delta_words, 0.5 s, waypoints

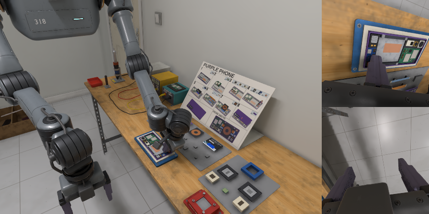R -198 505 318, 0 100 0, -85 0 -53, 94. L 20 569 601, -21 92 33, -50 -39 77, 0. Base. Camera 603, 0 52 86, 100 1 0

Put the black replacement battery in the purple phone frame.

R up 1 tipaway 0 L right 5 up 7 tipnear 11 tipright 7 open 18 B500500500
